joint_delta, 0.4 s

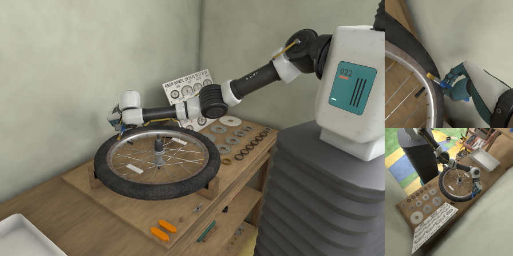R joints 31 40 40 -13 -58 25, 392 -746 932, -44 -37 -82, 66 -75 -1, 8, tips 16 33 124, 25 56 126, 7 57 125, -10 43 56, -22 42 51. Torso joints 444. Base. Camera 706 316 1477, -48 -75 -45, -85 52 4

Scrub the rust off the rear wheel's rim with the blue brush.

R470479584551564363492t502522492i497489496m499489495r500500500l501499501 B500500500
